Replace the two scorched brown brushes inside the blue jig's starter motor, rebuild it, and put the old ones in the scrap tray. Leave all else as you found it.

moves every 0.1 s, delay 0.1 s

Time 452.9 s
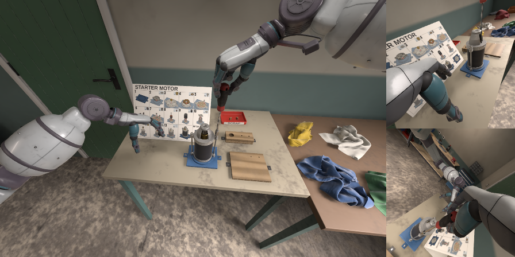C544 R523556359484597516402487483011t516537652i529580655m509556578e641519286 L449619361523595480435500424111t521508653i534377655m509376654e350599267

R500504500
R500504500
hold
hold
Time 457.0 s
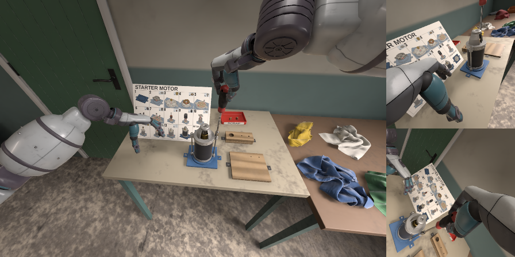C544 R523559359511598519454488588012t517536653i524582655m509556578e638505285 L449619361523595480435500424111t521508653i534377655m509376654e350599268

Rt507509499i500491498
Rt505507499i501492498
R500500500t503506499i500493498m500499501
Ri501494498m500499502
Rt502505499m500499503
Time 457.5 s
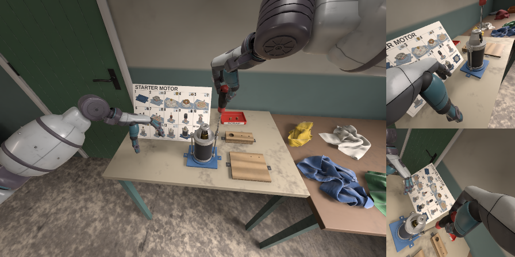C544 R523558359511598519454488588013t519535653i523583655m509555579e638505285 L449619361523595480435500424111t521508653i534377655m509376654e350599268

Rt502504500i501494499m500499504
Rt501504500i500494499m500499504
Ri500495499m500500503
Rt501508498i501491498m500500503
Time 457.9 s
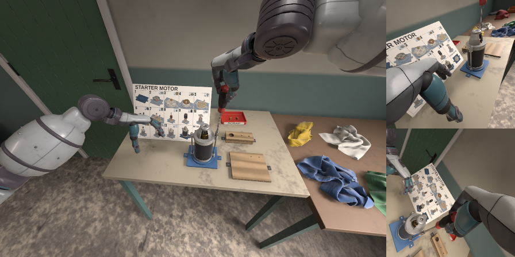C544 R523558359511597519454487588013t518535653i523583655m509554584e638505285 L449619361523595480435500424111t521508653i534377655m509376654e350599268

Rt502521494i503478493
Rt504535487i506464486m500500499
Rt506544481i508455479m500500497
Rm500500496
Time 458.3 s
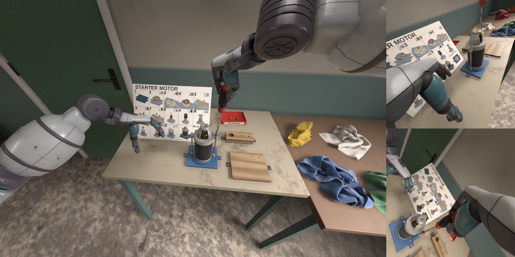C544 R523559359511597520454487588011t515536653i523581655m509555584e639505285 L449619361523595480435500424111t521508653i534377655m509376654e350599267

R500501500m500500496
Rm500501497
Rm500501498
hold
hold
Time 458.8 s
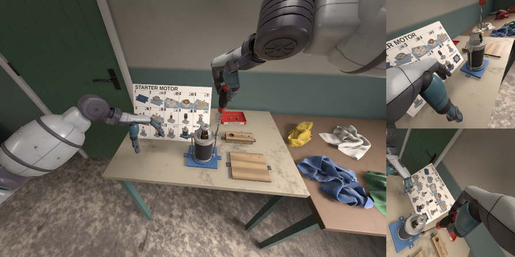C544 R523559359510597520454487588010t513537652i524580655m509555580e639505285 L449619361523595480435500424111t521508653i534377655m509376654e350599268

R500501500500510500500
R499501500500518500500
R498500501500515499500
hold
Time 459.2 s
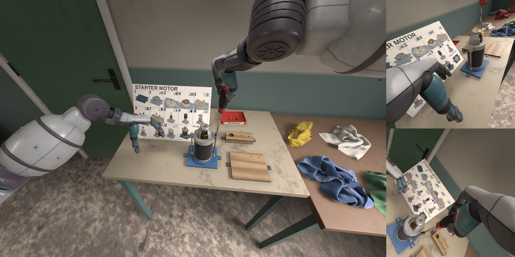C544 R523559359513598518470487594010t512537652i524580655m509555580e635503288 L449619361523595480434500424111t521508653i534377655m509376654e350599267

hold
hold
hold
hold
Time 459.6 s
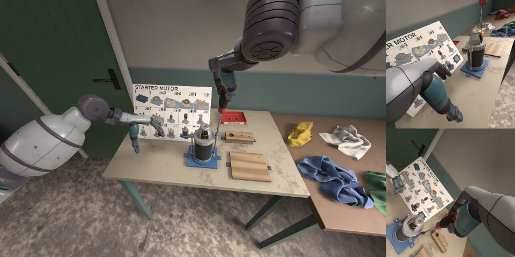C544 R523559359514597518470487595010t512537652i524580655m509555580e634503289 L449619361523595480434500424111t521508653i534377655m509376654e350599268

R499500499500510500500
R499500499500518500500e481486513
R498499500500515499500
R499499500
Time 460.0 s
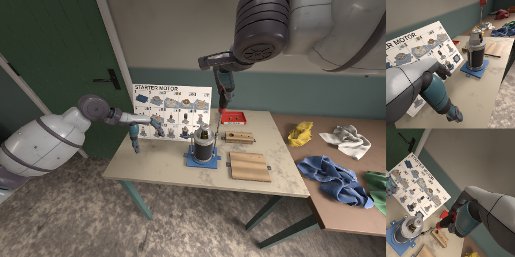C544 R523559359516597516486487598010t510537652i525579655m509555580e630500292 L449619361523595480434500424111t521508653i534377655m509376654e351599267

hold
hold
R501499500500510500500
R499499500500518499500
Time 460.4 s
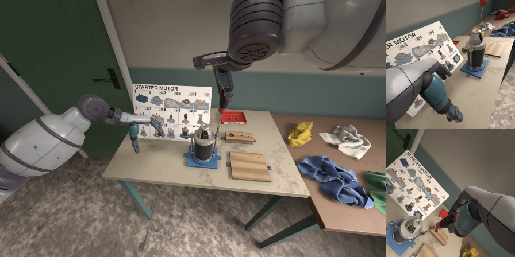C544 R523559359516597515488486598010t510537652i525579655m509555580e629499292 L449619361523595480435500424111t521508653i534377655m509376654e350599267

R497499500499515499500
hold
hold
hold
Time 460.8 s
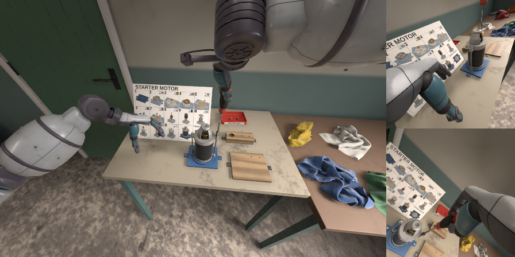C544 R523559359519597512504487599010t509537652i525579655m509555580e624497296 L449619361523595480435500424111t521508653i534377655m509376654e351599267

R501499500500512499500t514544481i506459480m500500499
R499499500500521499500e473488516
R497499501499518499500
R498499500499508499500
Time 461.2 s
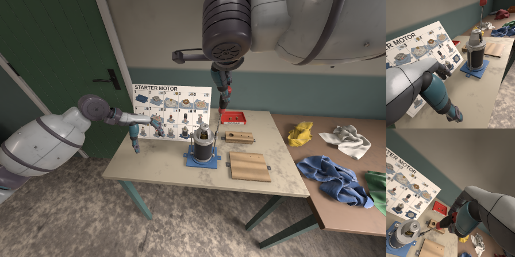C544 R523559359521597509523486596010t509537652i526578654m509555579e618495300 L449619361523595480434500424111t521508653i534377655m509376654e351599267

hold
Rt517544481i505461481
Rt516541483i504463483
R499500500t515535487i503469487m500501499
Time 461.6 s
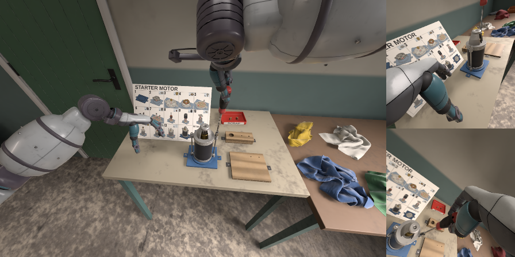C544 R523559359521597509525486596010t509536652i525578654m509555579e616495301 L449619361523595480434500424111t521508653i534377655m509376654e350599268

Rt514529491i502475491m500501498
Rt513522494i500482494m500501497
Rt511515497i497488497
Rt511511498i499493498m500500499
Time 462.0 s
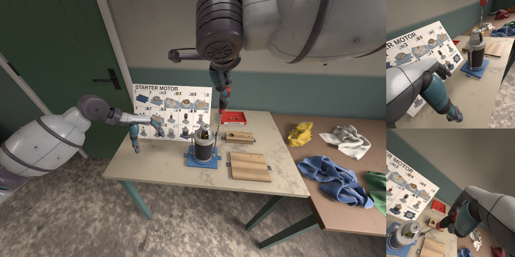C544 R523559359521597508525486596012t511535652i525579655m509557576e616495301 L449620361523595480434500424111t521508653i534377655m509376654e351599267

Rt509509499i499494499m500500501
Rt508508499i500495499m500499502
R500501500t506507499i500495499m500499504
Rt506506499m500499504
